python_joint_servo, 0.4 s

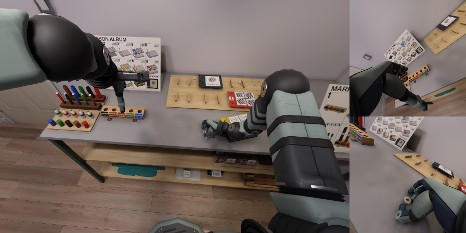R joints 108 20 -13 99 -42 24 -15, 524 -247 800, 8 43 -90, 100 -6 6, 20, tips 14 16 91, 14 62 92, 5 36 61, -8 33 54. L joints 158 13 53 110 53 -19 3, 476 61 1153, 0 0 -100, -100 0 0, 81, tips 13 10 103, 18 -89 104, 3 -89 105, -11 -90 102. Torso joints 730. Base. Camera 129 -17 1458, 62 -13 -77, -21 -98 0
right.servo_j([1.888, 0.341, -0.227, 1.725, -0.730, 0.411, -0.261])
right.gripper.move(0.020)
right.move_thumb(0.014, 0.016, 0.091)
right.move_index(0.014, 0.062, 0.092)
right.move_middle(0.005, 0.036, 0.061)
right.move_ring(-0.008, 0.033, 0.054)
left.servo_j([2.755, 0.225, 0.928, 1.915, 0.928, -0.333, 0.055])
left.gripper.move(0.081)
left.move_thumb(0.013, 0.010, 0.103)
left.move_index(0.018, -0.089, 0.104)
left.move_middle(0.003, -0.089, 0.105)
left.move_ring(-0.011, -0.090, 0.102)
torso.move(0.730)
base.move(0.000, 0.000, 0.000)

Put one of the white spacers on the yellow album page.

right.servo_j([1.922, 0.290, -0.234, 1.762, -0.657, 0.442, -0.252])
right.gripper.move(0.021)
right.move_thumb(0.013, 0.016, 0.091)
right.move_index(0.014, 0.062, 0.091)
right.move_middle(0.005, 0.036, 0.062)
right.move_ring(-0.008, 0.034, 0.055)
left.servo_j([2.755, 0.227, 0.928, 1.916, 0.928, -0.332, 0.055])
